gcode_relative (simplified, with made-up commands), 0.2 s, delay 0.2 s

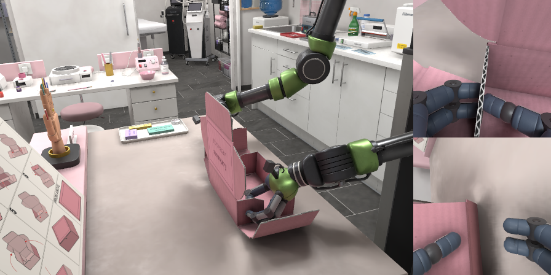R 523 -190 51, 37 73 -58, 1 -63 -78, 44, tips 0 -31 129, 12 30 131, -12 30 130. L 539 112 21, 83 11 -54, 12 -99 -3, 0, tips 0 7 127, 12 -8 130, -12 -8 129. Base. Camera 799 764 527, -24 -89 -39, -96 28 -5

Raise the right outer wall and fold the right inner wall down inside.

T1 G91 G1 X0.4 Y28.2 Z10.9 A-2.4 B-1.7 C-1.8 S45.2
